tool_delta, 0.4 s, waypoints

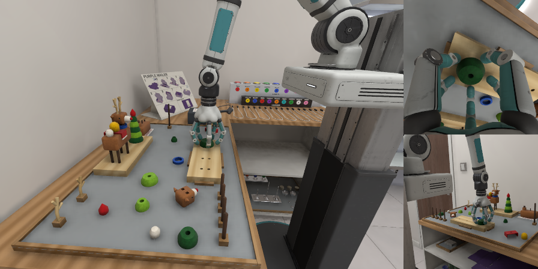R 30 320 702, 0 100 0, -53 0 -85, 68, tips 0 -42 146, 40 -13 146, 25 34 147, -25 34 147, -40 -13 146. Base. Camera 1249, 1 39 92, 100 -3 0

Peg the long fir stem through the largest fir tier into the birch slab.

R463487446500500500477t500512500i489504500m492489500r508489500l512503500 B500500500
